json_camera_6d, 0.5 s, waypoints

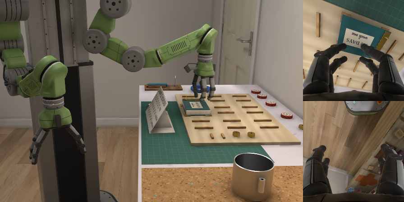R -287 158 1004, 0 95 31, 88 -14 45, 126, tips 18 -74 147, 18 74 147, -18 74 147, -18 -74 147. L 218 -22 1389, -1 95 32, -31 -30 90, 32, tips 18 24 147, 18 -24 147, -18 -24 146, -18 24 147. Base. Camera 490, 0 -95 -31
{"right": {"position": [-0.287, 0.158, 1.004], "rotation": [-0.471, -0.272, 0.839, 0.882, -0.143, 0.449], "gripper": 0.126, "thumb": [0.018, -0.074, 0.147], "index": [0.018, 0.074, 0.147], "middle": [-0.018, 0.074, 0.147], "ring": [-0.018, -0.074, 0.147]}, "left": {"position": [0.218, -0.022, 1.389], "rotation": [-0.952, 0.091, -0.292, -0.306, -0.305, 0.902], "gripper": 0.032, "thumb": [0.018, 0.024, 0.147], "index": [0.018, -0.024, 0.147], "middle": [-0.018, -0.024, 0.146], "ring": [-0.018, 0.024, 0.147]}, "base": [0.000, 0.000, 0.000]}

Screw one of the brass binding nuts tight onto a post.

{"right": {"position": [-0.286, 0.158, 1.004], "rotation": [-0.471, -0.272, 0.839, 0.882, -0.144, 0.448], "gripper": 0.126, "thumb": [0.018, -0.074, 0.147], "index": [0.018, 0.074, 0.147], "middle": [-0.018, 0.074, 0.147], "ring": [-0.018, -0.074, 0.147]}, "left": {"position": [0.282, 0.037, 1.222], "rotation": [-0.687, 0.224, -0.691, -0.726, -0.216, 0.653], "gripper": 0.033, "thumb": [0.018, 0.024, 0.147], "index": [0.018, -0.024, 0.147], "middle": [-0.018, -0.024, 0.146], "ring": [-0.018, 0.024, 0.147]}, "base": [0.000, 0.000, 0.000]}
